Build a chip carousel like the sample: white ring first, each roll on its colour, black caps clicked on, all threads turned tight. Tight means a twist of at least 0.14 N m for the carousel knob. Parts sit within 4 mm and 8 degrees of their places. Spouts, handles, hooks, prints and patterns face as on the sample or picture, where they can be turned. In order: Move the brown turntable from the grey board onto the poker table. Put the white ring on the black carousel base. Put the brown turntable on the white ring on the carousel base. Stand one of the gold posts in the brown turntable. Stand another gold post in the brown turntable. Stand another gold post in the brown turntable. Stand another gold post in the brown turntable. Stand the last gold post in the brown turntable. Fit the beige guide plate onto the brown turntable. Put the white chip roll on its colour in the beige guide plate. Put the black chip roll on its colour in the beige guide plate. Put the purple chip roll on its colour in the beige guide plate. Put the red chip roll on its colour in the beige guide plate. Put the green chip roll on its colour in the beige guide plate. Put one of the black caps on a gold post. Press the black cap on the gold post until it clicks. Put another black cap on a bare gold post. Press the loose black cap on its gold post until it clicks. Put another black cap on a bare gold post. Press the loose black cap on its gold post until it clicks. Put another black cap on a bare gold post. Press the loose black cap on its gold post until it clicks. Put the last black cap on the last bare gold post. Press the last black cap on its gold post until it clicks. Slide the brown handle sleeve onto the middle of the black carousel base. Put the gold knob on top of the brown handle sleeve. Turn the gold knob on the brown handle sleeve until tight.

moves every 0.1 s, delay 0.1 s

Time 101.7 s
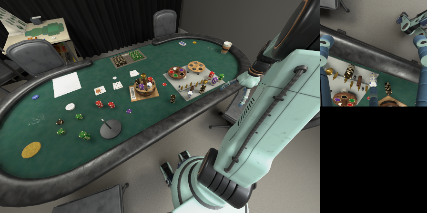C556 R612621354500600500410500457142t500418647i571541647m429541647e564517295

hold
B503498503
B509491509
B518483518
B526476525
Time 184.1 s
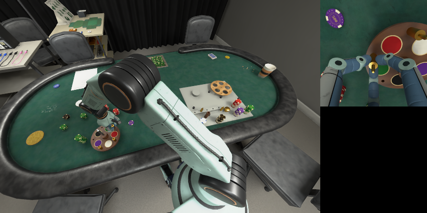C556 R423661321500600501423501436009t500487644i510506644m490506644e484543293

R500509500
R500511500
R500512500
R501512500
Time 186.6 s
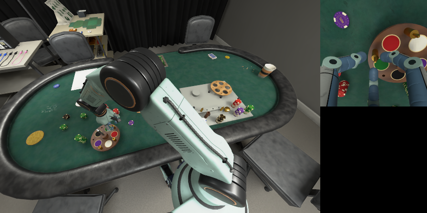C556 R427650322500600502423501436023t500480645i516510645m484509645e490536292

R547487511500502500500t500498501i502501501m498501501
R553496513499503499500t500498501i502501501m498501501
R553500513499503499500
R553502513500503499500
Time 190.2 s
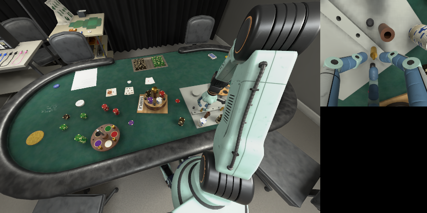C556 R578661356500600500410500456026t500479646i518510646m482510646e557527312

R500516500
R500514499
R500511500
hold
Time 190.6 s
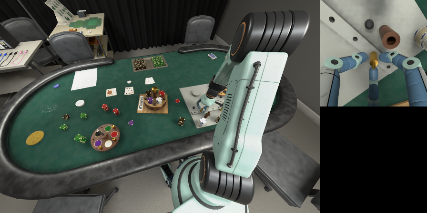C556 R578667356500600500410500456026t500479646i518510646m482510646e558531316

R500502500
hold
Rt500510500i492495500m508496500
Rt500507497i491495496m509495496
Rt500503500i497498500m503498500
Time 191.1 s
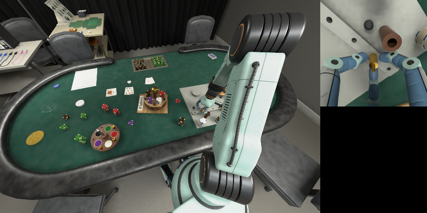C556 R578667356500600500410500456018t500483647i515509647m485509646e558531316

Rt500501500i498499500m500499500
Rt500513494i486492492m514492492
Rt500524486i472484478m529484478
Rt500529480i466480469m535480469
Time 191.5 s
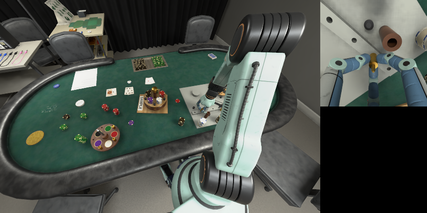C556 R578667356500600500410500456011t500487645i511506645m488506645e558531316

Ri467481470m533481470
R500497500
R500491500t500527482
R500484500
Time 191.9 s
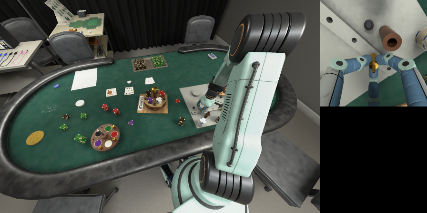C556 R578666356500600500410500456009t500488645i511506645m489506645e558530315

R500479500
R500478500
R500482500
R500489500
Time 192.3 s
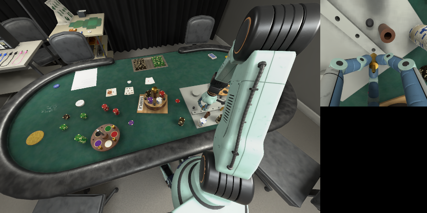C556 R578658356500600500410500456009t500488645i511506645m489506645e556525310

hold
R500499500
hold
hold
R496490500
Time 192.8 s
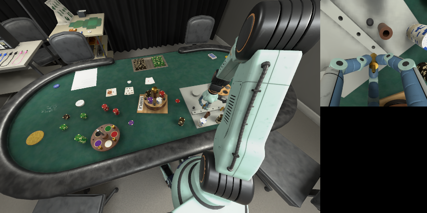C556 R578656356500600500410500456009t500488645i511506645m489506645e556525309

R490480498
R475477495
R460481492
R451489490
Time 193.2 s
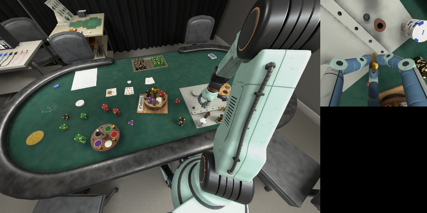C556 R571648355500600500410500456009t500488645i511506645m489506645e550519302

R447495490500499500500
R447499489
R447500489499499500500
R447500489
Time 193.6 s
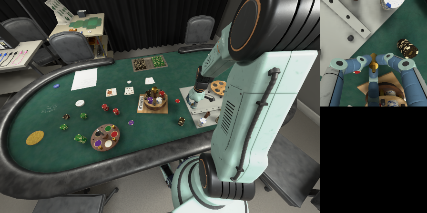C556 R548646350501600500411501455009t500488645i511506645m489506645e541516296

R446500490500499501500
R446501489500499501500
R447501489500499501500
R447500489500499501500
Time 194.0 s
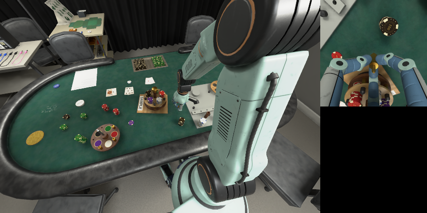C556 R528646346501600500411501454009t500488645i511506645m489506645e535516294

R446500489
R446500489499499501500
R446500490m533482471
R447500490500499501500
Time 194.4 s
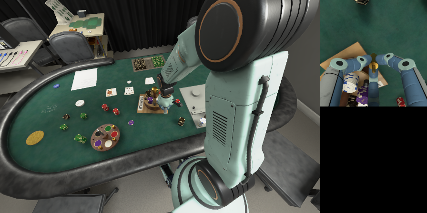C556 R502646341501600500412500452009t500488645i511506645m489506645e526517293

R448500489500499501500
R447501489500499500500
R447501490500499500500
R447500490500499501500
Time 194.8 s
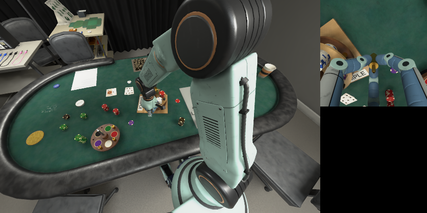C556 R479647337501600500413501451009t500488645i511506645m489506645e516521294

R447500489500499501500
R447500489500499501500
R447500489499499501500
R448501489499499501500
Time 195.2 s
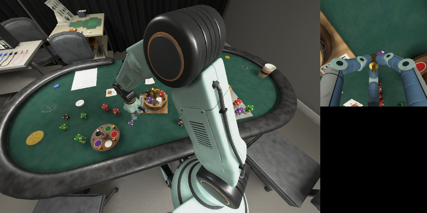C556 R456646332501600500413501450009t500488645i511506645m489506645e505527294

R448501489500499501500
R448500489500499501500
R448500490500499501500
R448500490
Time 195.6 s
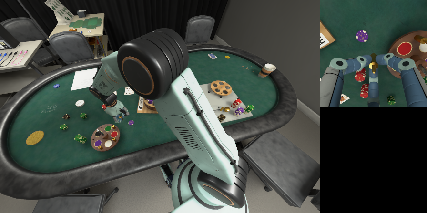C556 R433647328501600499414500449009t500488645i511506645m489506645e492535294

R449501489500499500500
R451504489
R455508491500499501500
R464513493
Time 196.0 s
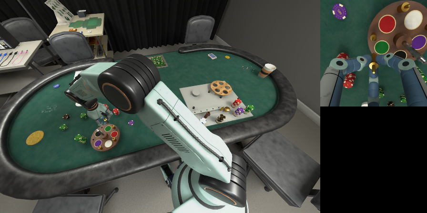C556 R411648324501600499415501448009t500488645i511506645m489506645e479548292

R475517495
R486518497
R493515498
R498508500
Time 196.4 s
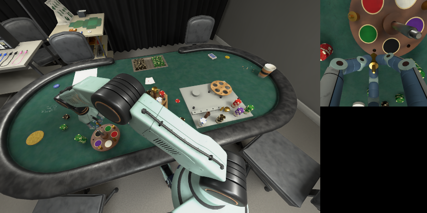C556 R402655322501600499415500447009t500488645i511506645m489506645e474557292

hold
hold
hold
R501506500500500501500
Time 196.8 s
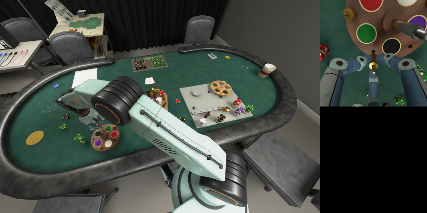C556 R401656322500600499415500447009t500488645i511506645m489506645e473557292

R501513500500500502500
R501514500500500502500
R500511500
R500510500
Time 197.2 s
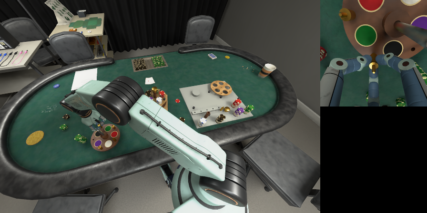C556 R402661322498600499415498447009t500488645i511506645m489506645e473558293

R500511500
R500512500
R500511500
R500510500
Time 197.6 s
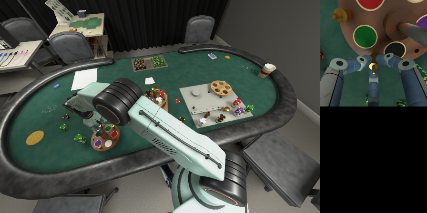C556 R401663322498600499415498447008t500488644i511506644m489506644e472560293

R500510500
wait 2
R501505500
R501501500t500521487i474485480m526485480
R500500500t500507497i490494495m510494495
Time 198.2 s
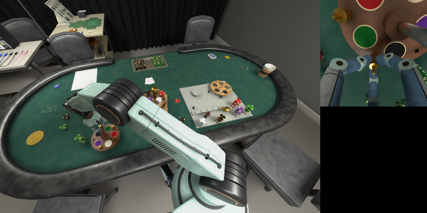C556 R401663322498600499415498447008t500488644i510506644m489506644e472559293

Rt500499500i501500500m499500500
Rt500497500i502501500m498501500
Rt500496499i503502499m497502499
Ri503502500
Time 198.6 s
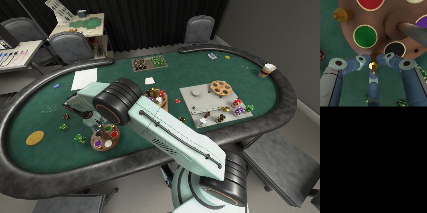C556 R401663322498600499415498447014t500485645i513508645m487507645e473559293

Rt500498500
Rt500498501i502501501m497502501
R500498500t500497501i503502501m497502501
R500488500t500496502i503502502m496502502
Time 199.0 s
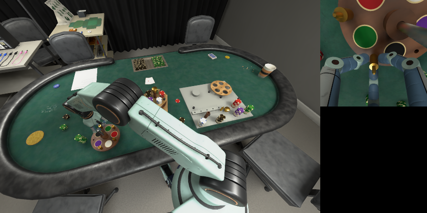C556 R402663322498600499415498447021t500482645i516509645m484509645e473559293

R502476500t500498501i502501501m498501501
R510467502t500499501m499501501
R521464504500501500500i501500500
R535473507500506500500
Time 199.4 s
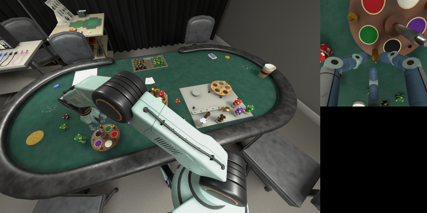C556 R406650323498600500415498448026t500479646i518510646m482511646e478549292

R548486509500510499500
R553496510500511499500
R554500510500512499500
R554501510499513499500
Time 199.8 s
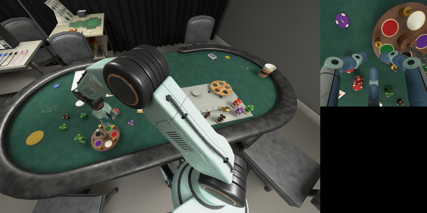C556 R428647326498600500407498462026t500479646i518511646m482511646e492535293

R554501510499513499500t500499500
R554501510500512499500
R554501509500512499500
R554501509500512499500
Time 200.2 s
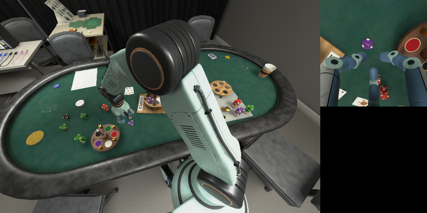C556 R451648330498600500402498480027t500478646i518511646m482511646e504527294

R555502510500512499500
R554502510500512499500
R553501510499512499500
R554501510499512499500
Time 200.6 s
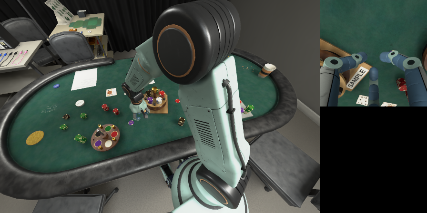C556 R475648334498600500400498498027t500478646i518511646m482511646e516521294

R554501510500512499500
R555501510500512499500
R554501510500512499500
R553501510500512499500
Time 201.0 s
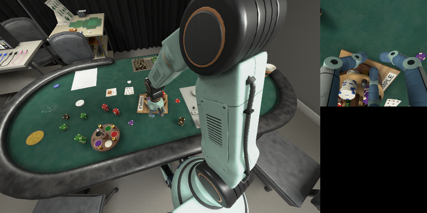C556 R499649339498600499401498517027t500478646i518511646m482511646e525518294

R554502510500512499500
R555502510500512499500
R555501510500512499500
R553501510500512499500
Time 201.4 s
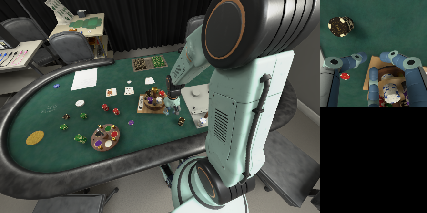C556 R522650343498600499406499534027t500478646i518511646m482511646e534516295

R553502510500513499500
R554502510500512499500
R556502510500512499500
R554501510500512499500
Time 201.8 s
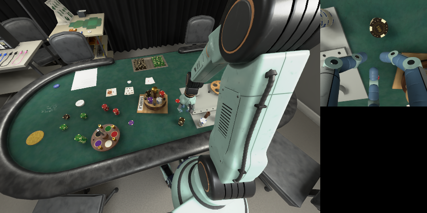C556 R546650346498600499414499551027t500478646i518511646m482511646e542517298

R555501510500512498500
R554502510500512498500
R554502510500513499500
R554502510500512499500
